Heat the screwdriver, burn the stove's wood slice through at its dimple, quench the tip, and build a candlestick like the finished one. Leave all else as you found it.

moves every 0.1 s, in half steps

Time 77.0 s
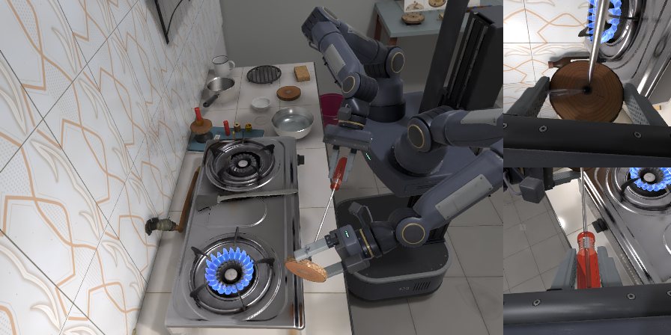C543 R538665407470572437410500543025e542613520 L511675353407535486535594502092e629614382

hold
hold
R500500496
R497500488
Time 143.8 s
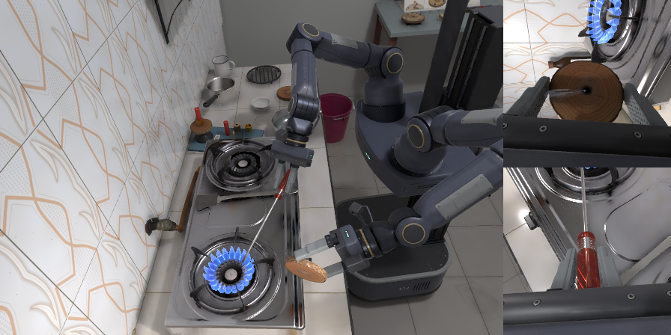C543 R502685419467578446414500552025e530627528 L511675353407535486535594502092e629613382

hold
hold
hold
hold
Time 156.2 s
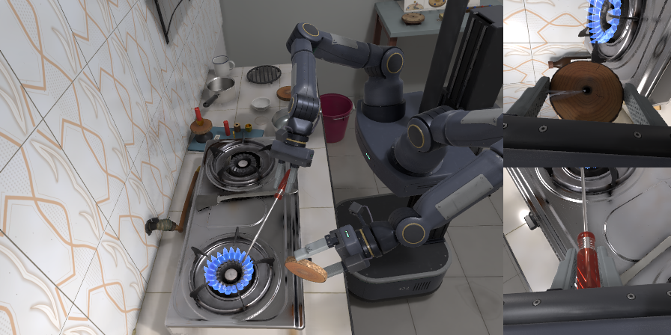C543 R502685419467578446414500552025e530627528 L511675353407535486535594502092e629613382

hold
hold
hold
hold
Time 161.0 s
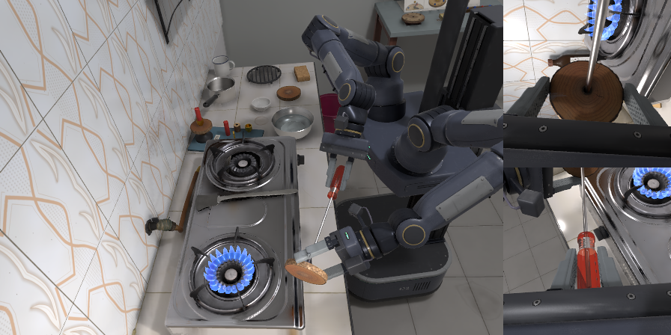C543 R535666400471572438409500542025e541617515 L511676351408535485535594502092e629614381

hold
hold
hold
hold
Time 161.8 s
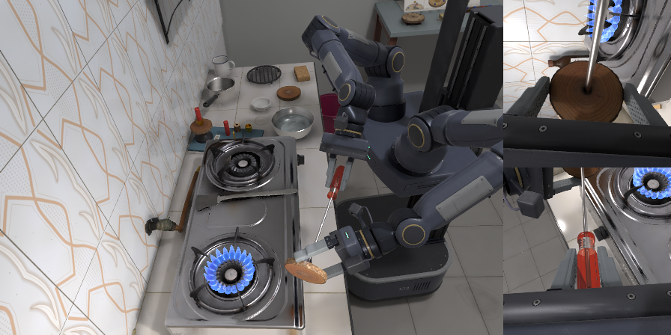C543 R535666400471572437409500542025e541617514 L511676352407535486535594502092e629614381

hold
hold
hold
hold
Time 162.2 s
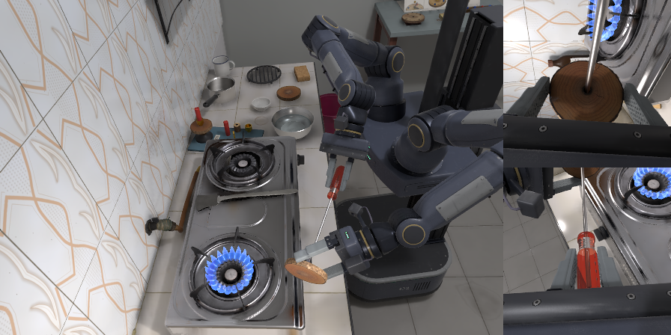C543 R535666400471572437409500542025e541617514 L511676352407535486535594502092e629614381

hold
hold
hold
hold
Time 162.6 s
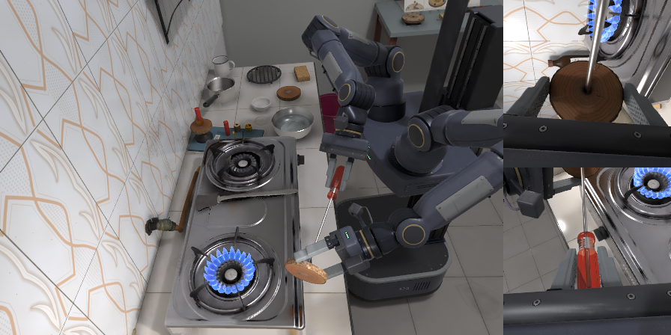C543 R535666400471572437409500542025e541617514 L511676352407535486535594502092e629614381

hold
hold
hold
hold
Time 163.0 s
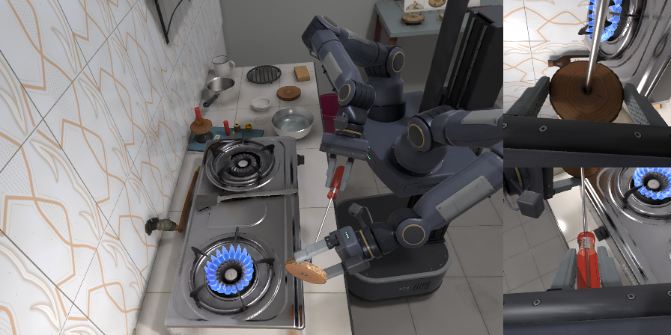C543 R535666400471572437409500542025e541617514 L511676352407535486535594502092e629614381

hold
hold
hold
hold
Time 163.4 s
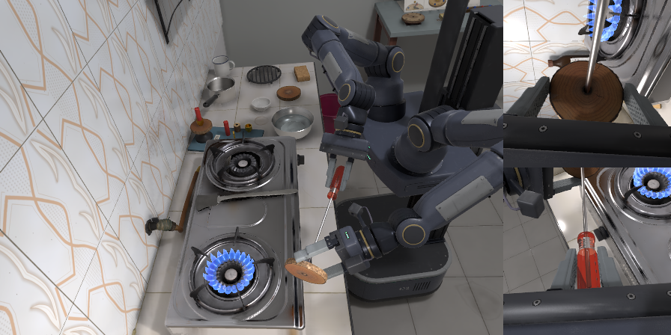C543 R535666400471572437409500542025e541617514 L511676352407535486535594502092e629614381

hold
hold
hold
hold
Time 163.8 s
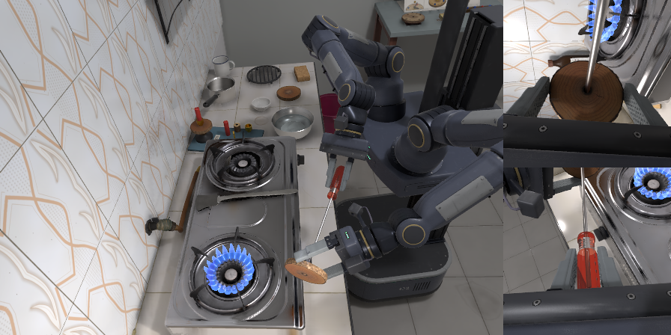C543 R535666400471572437409500542025e541617514 L511676352407535486535594502092e629614381

hold
hold
hold
hold
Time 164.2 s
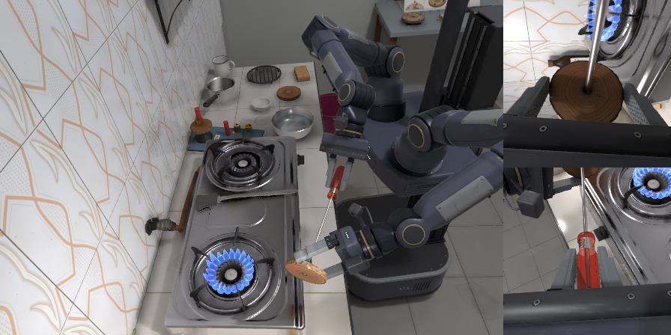C543 R535666400471572437409500542025e541617514 L511676352407535486535594502092e629614381

hold
hold
hold
hold
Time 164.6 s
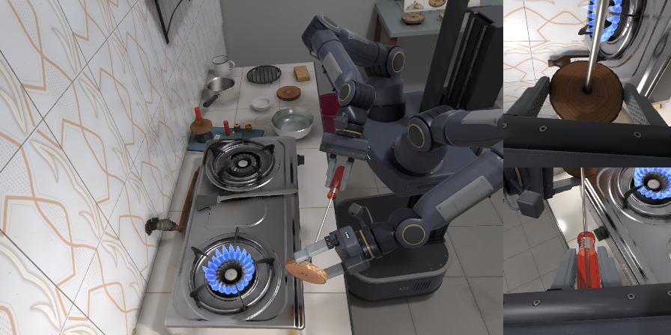C543 R535666400471572437409500542025e541617514 L511676352407535486535594502092e629614381

hold
hold
hold
hold
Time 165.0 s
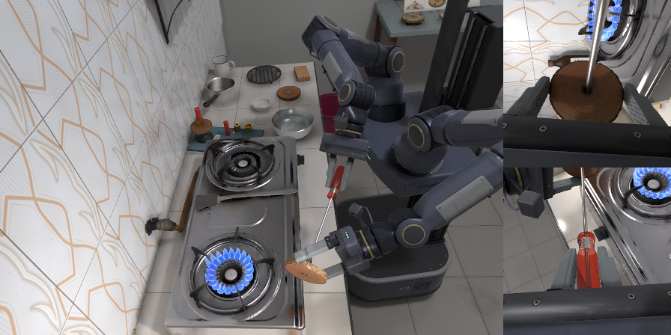C543 R535666400471572437409500542025e541617514 L511676352407535486535594502092e629614381

hold
hold
hold
hold
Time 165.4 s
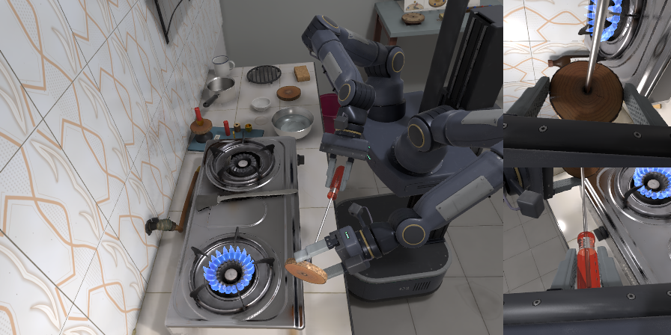C543 R535666400471572437409500542025e541617514 L511676352407535486535594502092e629614381

hold
hold
hold
hold
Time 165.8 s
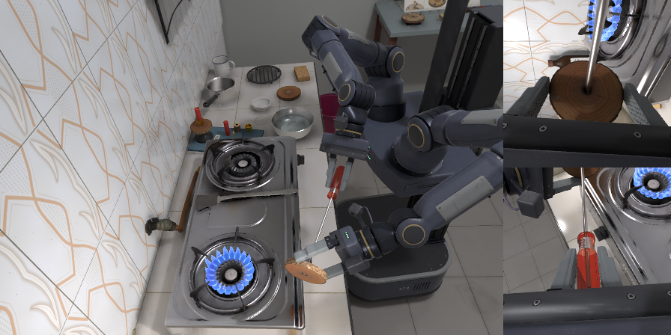C543 R535666400471572437409500542025e541617514 L511676352407535486535594502092e629614381

hold
R505496515
R513492531
R519490547
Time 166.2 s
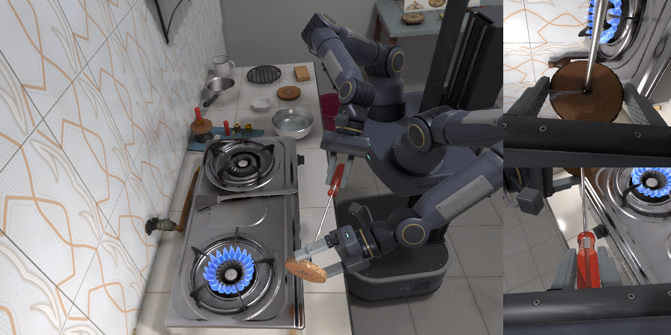C543 R536666403470572437410500543025e541615517 L511675353407535486535594502092e629614382

R519490553
R496498555
R470508555503502497500
R440518549506506496500
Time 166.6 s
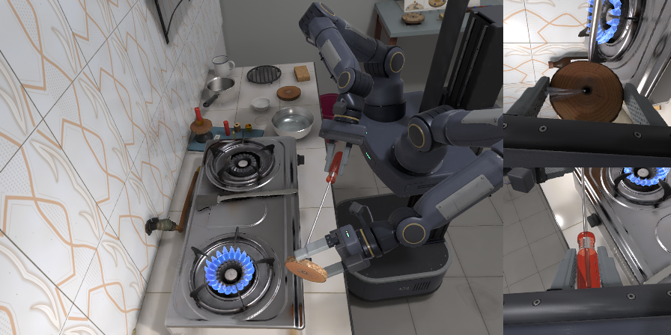C543 R535666414471573438410500543025e540612528 L511675353407535486535594502092e629614382

R420522540505508498500
R412526534505508498500
R412526532505508498500e473536519
R419532527505508498500e474538511
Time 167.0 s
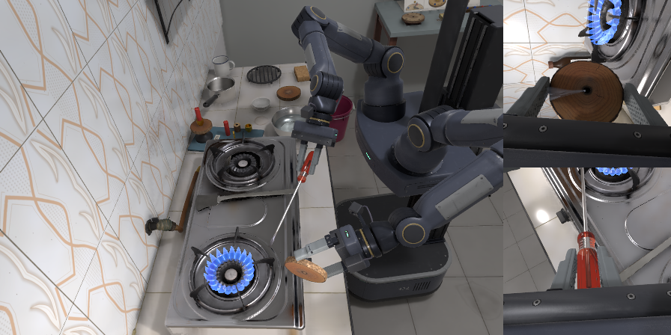C543 R516672422469576443412500548025e534617533 L511675353407535486535594502092e629614382

R430534516503506499500
R451538499
R467542486500502500500
R480536481
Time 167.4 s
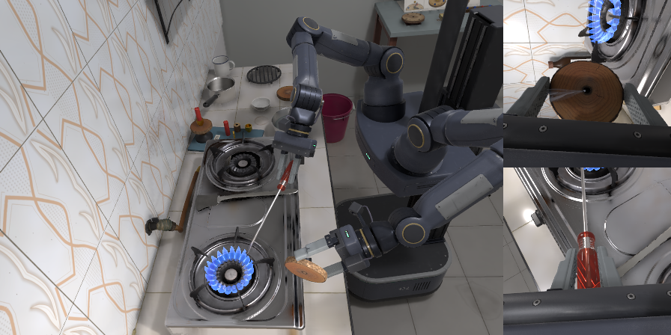C543 R504680422468578446414500551025e530625532 L511675353407535486535594502092e629614382

R487528484
R495514491
hold
hold
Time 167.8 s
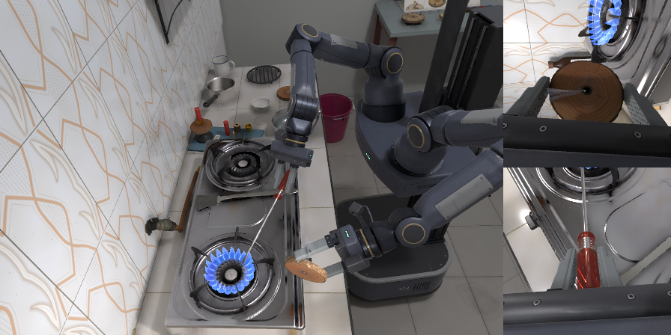C543 R502685419468578446414500551025e530628529 L511675353407535486535594502092e629613382

hold
hold
hold
hold
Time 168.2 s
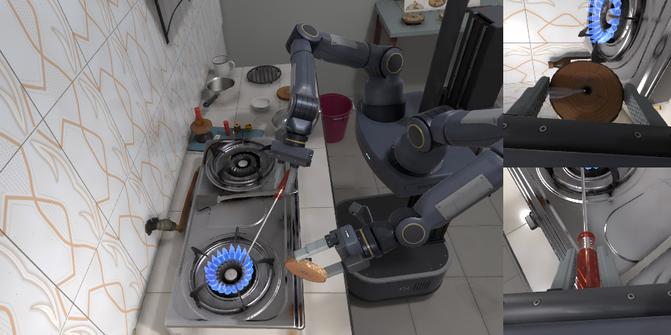C543 R502685419468578446414500551025e530628529 L511675353407535486535594502092e629614382

hold
hold
hold
hold
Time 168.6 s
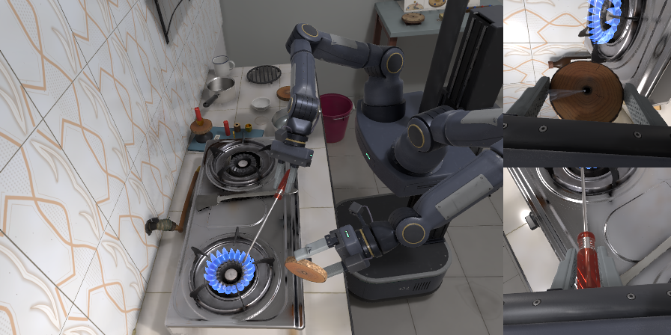C543 R502685419468578446414500551025e530628529 L511675353407535486535594502092e629614382

hold
hold
hold
hold
